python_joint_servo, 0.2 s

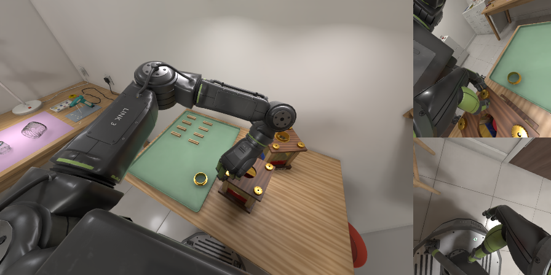R joints -35 14 -5 41 -92 8 -134, -63 -312 445, 37 52 -77, -37 -67 -64, 96, tips 15 -12 123, 21 106 124, 4 106 125, -13 107 122, -28 104 102. L joints 99 6 -101 93 126 -105 -132, 324 25 1017, 0 0 -100, 78 -62 0, 26, tips 15 -26 124, 24 -67 125, 6 -67 125, -10 -42 56, -22 -41 51. Torso joints 457. Base. Head 19 48. Camera 94 24 1424, 63 22 -74, 32 -95 0
right.servo_j([-0.613, 0.242, -0.088, 0.718, -1.602, 0.141, -2.333])
right.gripper.move(0.096)
right.move_thumb(0.015, -0.012, 0.123)
right.move_index(0.021, 0.106, 0.124)
right.move_middle(0.004, 0.106, 0.125)
right.move_ring(-0.013, 0.107, 0.122)
right.move_little(-0.028, 0.104, 0.102)
left.servo_j([1.728, 0.113, -1.760, 1.630, 2.194, -1.838, -2.303])
left.gripper.move(0.026)
left.move_thumb(0.015, -0.026, 0.124)
left.move_index(0.024, -0.067, 0.125)
left.move_middle(0.006, -0.067, 0.125)
left.move_ring(-0.010, -0.042, 0.056)
left.move_little(-0.022, -0.041, 0.051)
torso.move(0.457)
base.move(0.000, 0.000, 0.000)
head.move(0.329, 0.837)

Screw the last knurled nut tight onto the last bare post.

right.servo_j([-0.617, 0.246, -0.096, 0.724, -1.616, 0.138, -2.310])
left.servo_j([1.738, 0.171, -1.780, 1.621, 2.276, -1.738, -2.133])
left.gripper.move(0.030)
left.move_thumb(0.016, -0.024, 0.124)
left.move_index(0.024, -0.069, 0.125)
left.move_middle(0.006, -0.069, 0.125)
left.move_ring(-0.010, -0.041, 0.059)
left.move_little(-0.022, -0.040, 0.054)
